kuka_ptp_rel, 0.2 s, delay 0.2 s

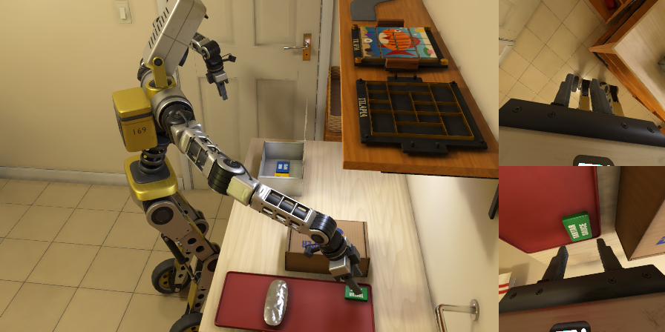R joints 97 86 -123 42 -59 45 -20, 355 -790 61, 42 -27 -87, 54 84 1, 51. L joints 130 62 -118 137 -82 80 -108, 329 215 180, 18 0 -98, 1 -100 0, 30. Torso joints 419. Base. Camera -207 -1488 1060, 29 77 -57, 93 -38 -4

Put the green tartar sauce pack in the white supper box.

R: PTP_REL {A1 -5.11, A2 -1.87, A3 0.37, A4 -2.38, A5 6.40, A6 -1.48, A7 -3.16}
